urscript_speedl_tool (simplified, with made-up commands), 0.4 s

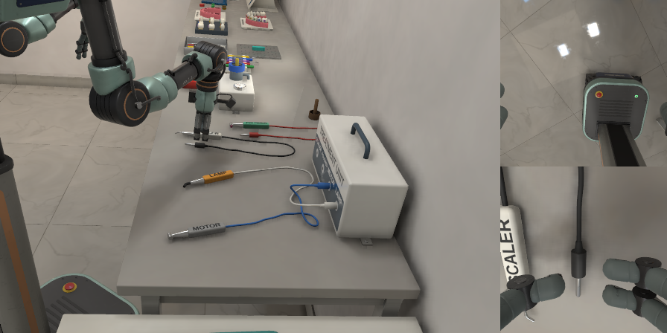R -90 612 1136, -7 100 0, 1 0 -100, 28, tips 0 -23 130, 12 22 130, -12 22 131. L -474 526 1458, 0 100 0, 84 0 -54, 126, tips 0 75 145, 12 -74 147, -12 -74 147. Base. Camera 655, 4 53 85, 100 -8 0

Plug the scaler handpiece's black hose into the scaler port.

right: speedl(in_tool([0.015, 0.003, 0.069, 0.00, 0.00, 0.00]), a=5)
right: rq_move(222)
right: set_thumb([0.000, 0.018, -0.010])
right: set_index([0.000, -0.015, -0.005])
right: set_middle([0.000, -0.013, -0.006])
left: speedl(in_tool([0.000, -0.002, 0.001, 0.00, 0.00, 0.00]), a=5)
left: rq_move(0)
left: set_thumb([0.000, 0.000, 0.000])
left: set_index([0.000, 0.000, 0.000])
left: set_middle([0.000, 0.000, 0.000])
set_base([0.000, 0.000, 0.004])
